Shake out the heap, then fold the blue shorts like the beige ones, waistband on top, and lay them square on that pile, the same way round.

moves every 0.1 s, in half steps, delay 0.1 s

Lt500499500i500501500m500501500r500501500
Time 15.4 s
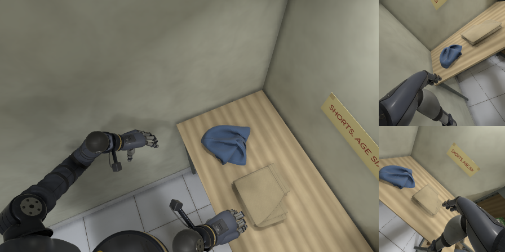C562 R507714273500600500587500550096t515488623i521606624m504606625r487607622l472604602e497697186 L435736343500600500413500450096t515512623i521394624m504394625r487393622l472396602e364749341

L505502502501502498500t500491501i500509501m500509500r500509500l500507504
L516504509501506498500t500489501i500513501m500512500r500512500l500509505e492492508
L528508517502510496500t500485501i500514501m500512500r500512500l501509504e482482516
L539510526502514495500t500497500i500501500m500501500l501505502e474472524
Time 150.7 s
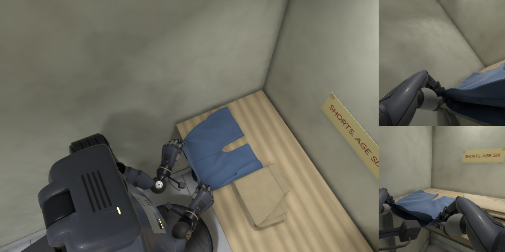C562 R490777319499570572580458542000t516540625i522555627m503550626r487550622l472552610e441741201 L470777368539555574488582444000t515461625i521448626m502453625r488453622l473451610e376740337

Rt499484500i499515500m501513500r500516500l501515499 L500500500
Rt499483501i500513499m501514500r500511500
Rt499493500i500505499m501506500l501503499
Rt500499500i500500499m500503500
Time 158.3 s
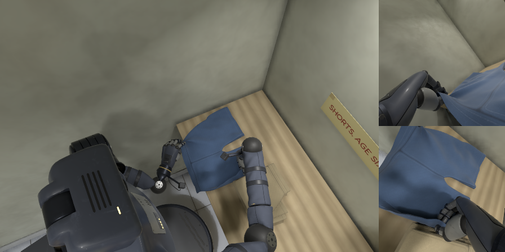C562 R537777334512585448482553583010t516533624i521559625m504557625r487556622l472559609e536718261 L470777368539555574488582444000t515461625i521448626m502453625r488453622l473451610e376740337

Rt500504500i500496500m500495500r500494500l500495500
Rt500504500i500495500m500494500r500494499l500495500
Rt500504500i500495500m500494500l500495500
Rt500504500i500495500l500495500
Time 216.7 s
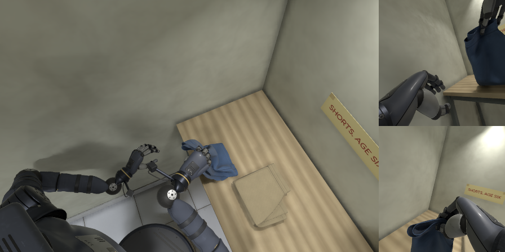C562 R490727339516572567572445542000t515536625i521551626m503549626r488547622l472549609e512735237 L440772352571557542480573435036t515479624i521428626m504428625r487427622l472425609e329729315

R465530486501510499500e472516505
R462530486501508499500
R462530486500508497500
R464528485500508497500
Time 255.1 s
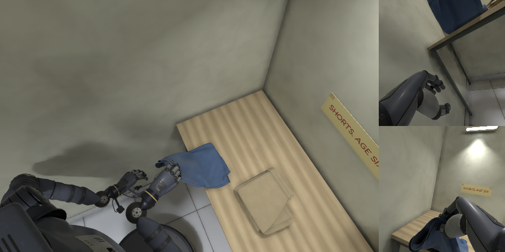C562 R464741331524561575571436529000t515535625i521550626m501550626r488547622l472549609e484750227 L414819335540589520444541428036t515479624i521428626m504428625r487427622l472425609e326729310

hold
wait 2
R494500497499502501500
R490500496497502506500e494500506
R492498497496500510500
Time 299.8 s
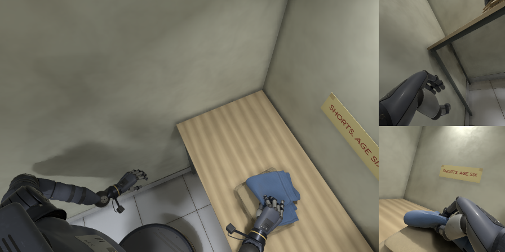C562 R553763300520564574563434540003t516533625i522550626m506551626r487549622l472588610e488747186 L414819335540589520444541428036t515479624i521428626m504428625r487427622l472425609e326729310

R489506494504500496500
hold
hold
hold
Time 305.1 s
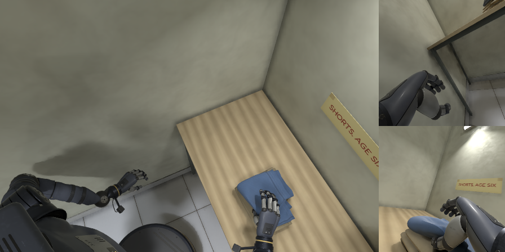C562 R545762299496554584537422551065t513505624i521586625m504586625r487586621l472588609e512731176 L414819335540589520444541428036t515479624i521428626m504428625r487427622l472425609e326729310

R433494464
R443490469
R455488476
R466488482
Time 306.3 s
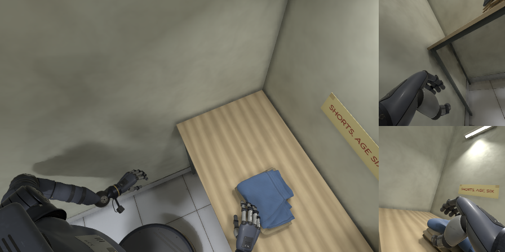C562 R526759288496553584537422551062t515508625i521586625m504586625r487586621l472588609e498731163 L414819335540589520444541428036t515479624i521428626m504428625r487427622l472425609e326729310

R464490474499508501500
R455490468499508501500
R450488465497508503500
R447488462497508503500
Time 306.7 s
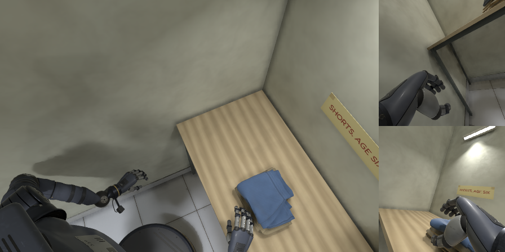C562 R519757283499554584540423550062t515508625i521586625m504586625r487586621l472588609e488731157 L414819335540589520444541428036t515479624i521428626m504428625r487427622l472425609e326729310

R449488461499508501500
R454488466499508501500
R461490471499508501500
R469492479
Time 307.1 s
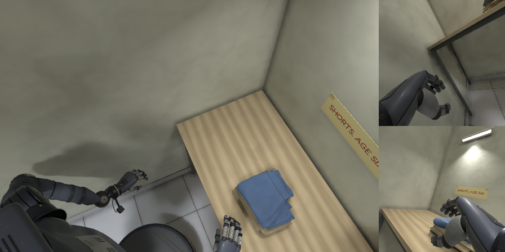C562 R509754275504556583544425549062t515508625i521586625m504586625r487586621l472588609e472728150 L414819335540589520444541428036t515479624i521428626m504428625r487427622l472425609e326729310

R478496485499502501500
R490498493
hold
hold
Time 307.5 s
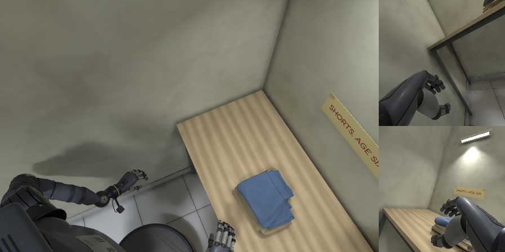C562 R504753271506557582546425548062t515508625i521586625m504586625r487586621l472588609e465726148 L414819335540589520444541428036t515479624i521428626m504428625r487427622l472425609e326729310

R500500500
hold
hold
hold
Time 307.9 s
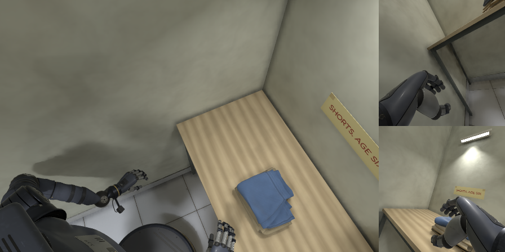C562 R504753271505557582546425548062t515508625i521586625m504586625r487586621l472588609e465726148 L414819335540589520444541428036t515479624i521428626m504428625r487427622l472425609e326729310

hold
hold
hold
hold
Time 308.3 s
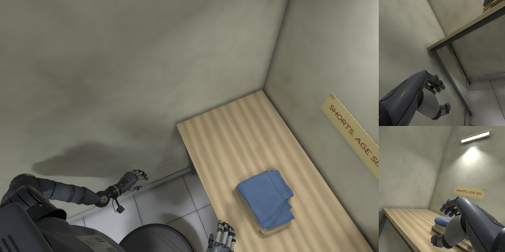C562 R504753271505557582546426548062t515508625i521586625m504586625r487586621l472588609e465726148 L414819335540589520444541428036t515479624i521428626m504428625r487427622l472425609e326729310

done
